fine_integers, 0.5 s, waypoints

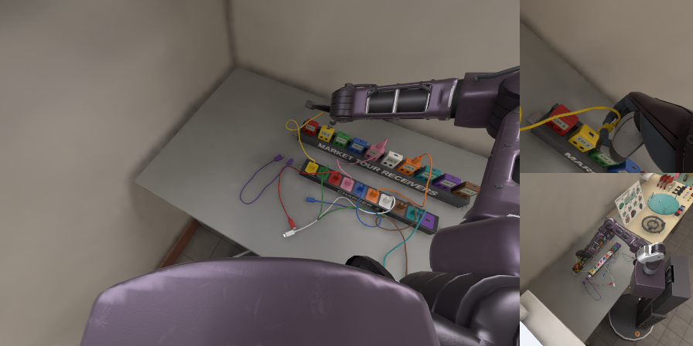R 550 -229 922, 5 -2 -100, 87 -49 5, 0, tips 14 29 91, 15 45 93, 6 38 53, -8 36 47, -19 35 43. Base. Head 0 63. Camera 114 -3 1426, 45 0 -89, 0 -100 0
54972,-22873,92159,26727,15723,550,0,1428,2933,9115,1550,4529,9279,556,3822,5264,-843,3590,4743,-1853,3471,4273,0,0,0,-5,10989

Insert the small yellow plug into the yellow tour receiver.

55213,-22386,91079,27248,15062,1476,0,1739,5028,7713,2050,2627,7778,556,3823,5261,-862,3576,4865,-1829,3473,4262,26,11,1,15,10978
